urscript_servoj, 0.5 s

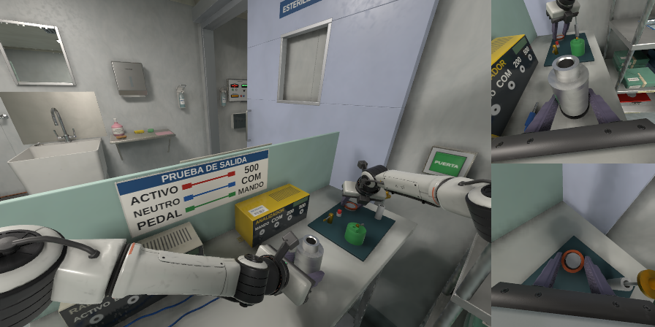R joints 96 52 -125 43 -84 39 31, 658 -654 913, 50 -34 -80, -57 -82 0, 53. L joints 92 -9 -115 84 -147 23 -105, 453 -291 915, 33 -76 -56, -92 -40 0, 67. Torso joints 362. Base. Camera 159 -27 1369, 89 -27 -38, -29 -96 0
servoj([1.6799, 0.9091, -2.1801, 0.7449, -1.4625, 0.6853, 0.5449]) # right
rq_move(150) # right
servoj([1.6044, -0.1520, -2.0157, 1.4688, -2.5656, 0.4055, -1.8374]) # left
rq_move(121) # left
set_torso([0.362])
set_base([0.000, 0.000, 0.0000])

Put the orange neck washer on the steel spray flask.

servoj([1.8738, 1.0169, -2.1490, 1.0266, -1.6919, 0.8534, 0.7296]) # right
rq_move(155) # right
servoj([1.6059, -0.1501, -2.0137, 1.4722, -2.5668, 0.4072, -1.8366]) # left
rq_move(137) # left
set_base([0.000, 0.000, 0.0002])
